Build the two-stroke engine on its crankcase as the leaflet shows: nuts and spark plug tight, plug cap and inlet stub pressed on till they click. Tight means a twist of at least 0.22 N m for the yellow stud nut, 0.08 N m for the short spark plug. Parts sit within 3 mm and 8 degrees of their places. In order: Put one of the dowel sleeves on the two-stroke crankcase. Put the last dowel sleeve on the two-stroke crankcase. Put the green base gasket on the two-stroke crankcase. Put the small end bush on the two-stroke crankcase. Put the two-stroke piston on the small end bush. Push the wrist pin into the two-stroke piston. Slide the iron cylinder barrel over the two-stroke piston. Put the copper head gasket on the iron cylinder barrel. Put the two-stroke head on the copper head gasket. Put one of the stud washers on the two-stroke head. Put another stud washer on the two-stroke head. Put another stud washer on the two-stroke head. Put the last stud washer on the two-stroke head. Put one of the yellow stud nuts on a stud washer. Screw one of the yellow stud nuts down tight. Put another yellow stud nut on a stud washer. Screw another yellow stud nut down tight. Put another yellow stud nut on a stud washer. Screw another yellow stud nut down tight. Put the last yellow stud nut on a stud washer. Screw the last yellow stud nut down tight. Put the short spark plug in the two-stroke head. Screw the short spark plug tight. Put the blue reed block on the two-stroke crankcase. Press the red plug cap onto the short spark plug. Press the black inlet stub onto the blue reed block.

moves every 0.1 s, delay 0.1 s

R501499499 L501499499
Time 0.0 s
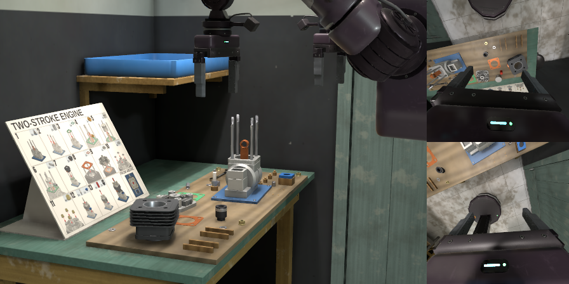C509 R575530669500600500560500580110e651449669 L502531610500600500440500420110e516451536

R501498499 L501498499
R500493499e497494500 L501494499e500495502
R500487498e497487500 L501488499e499488502
R501482498e497481501 L500482498e499483502
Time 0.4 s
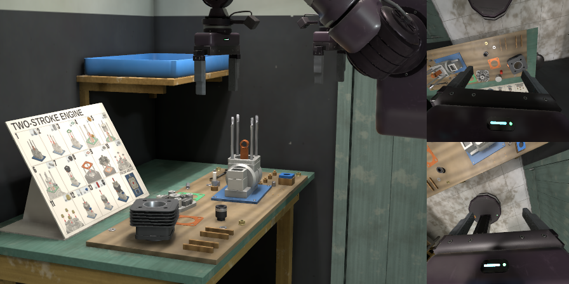C509 R575528669500600500560500580110e651448669 L502529610500600500440500420110e516450536

R501478498e497479500 L500478498e500480502
R501474499e497478498 L501474499e501479503
R501475499e497478498 L501475499e501479503
R501478499e497479500 L501478498e500480502
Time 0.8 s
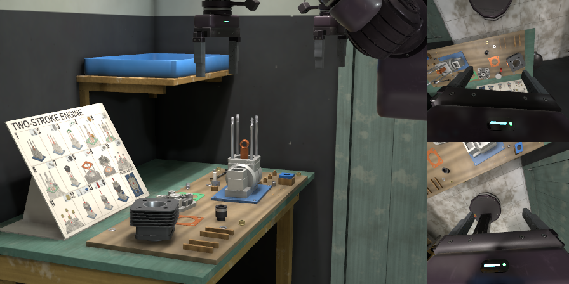C509 R575518669500600500560500580110e651439669 L502519610500600500440500420110e517441536

R500480499e496480501 L500480498e500481502
R500480499e497480500 L500480499e500481503
R501481498e497480500 L501481499e500481503
R501480498e497480500 L501480499e499481502
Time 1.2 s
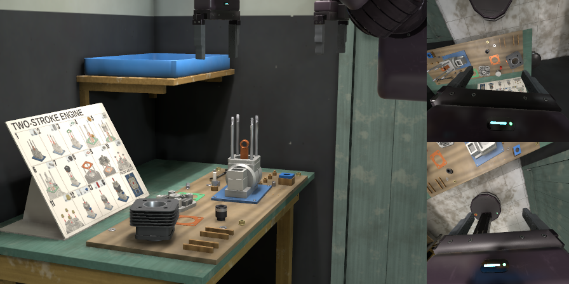C509 R575510669500600500560500580110e651430669 L501511610500600500440500420110e517432536

R501479499e497480500 L501479498e499481502
R501479499e497480500 L501479498e500481502
R501480498e497480500 L501480498e500481503
R500480498e497480501 L500481499e500481503
